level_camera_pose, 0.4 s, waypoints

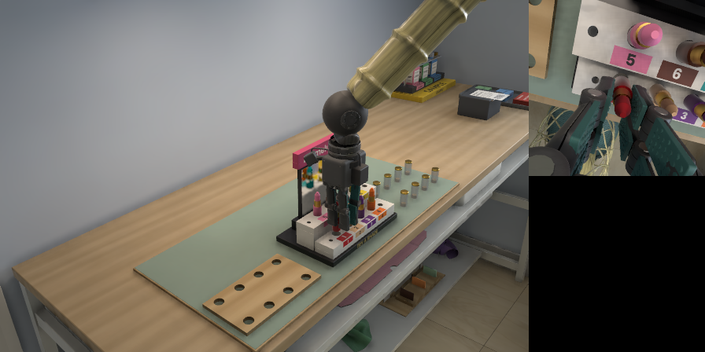R 139 561 928, 0 100 0, 69 0 73, 18. Base. Camera 1519, -2 44 90, 100 5 0
R535640482500600500569500573018 B500500500

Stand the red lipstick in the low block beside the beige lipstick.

R535643482499600499569501573000
